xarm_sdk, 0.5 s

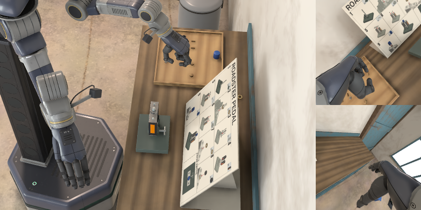R 341 -500 312, 0 0 -100, 58 -82 0, 96, tips 15 -12 123, 21 106 124, 4 106 125, -13 107 122, -28 104 102. L 473 113 94, -1 -6 -100, -100 9 1, 10, tips 17 -29 106, 18 -64 108, 6 -44 74, -10 -40 66, -21 -39 60. Base. Camera 715 -1166 1524, -14 60 -79, 97 25 1
right.set_servo_cartesian([341.0, -500.1, 312.1, -179.8, 0.0, 35.1])
right.set_gripper_position(850)
right.move_thumb(15.0, -12.0, 123.1)
right.move_index(21.1, 105.6, 124.2)
right.move_middle(4.0, 106.2, 125.3)
right.move_ring(-12.5, 106.7, 121.6)
right.move_little(-28.1, 104.4, 102.2)
left.set_servo_cartesian([472.8, 113.3, 94.4, 179.6, -3.4, -95.1])
left.set_gripper_position(85)
left.move_thumb(17.1, -29.4, 106.2)
left.move_index(17.8, -64.4, 107.5)
left.move_middle(6.2, -43.6, 74.5)
left.move_ring(-9.9, -40.0, 66.2)
left.move_little(-21.3, -39.2, 59.9)
base.move(0.0, 0.0, 0.0)

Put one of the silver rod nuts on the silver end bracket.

right.set_servo_cartesian([341.1, -500.0, 312.1, -179.8, 0.1, 35.1])
left.set_servo_cartesian([480.4, 224.3, 60.9, 179.9, -5.1, -101.4])
left.set_gripper_position(84)
left.move_thumb(17.1, -30.2, 105.7)
left.move_index(17.8, -64.8, 107.5)
left.move_middle(6.2, -43.6, 74.6)
left.move_ring(-10.0, -39.8, 66.3)
left.move_little(-21.4, -39.2, 59.5)
base.move(0.1, 0.0, 0.0)
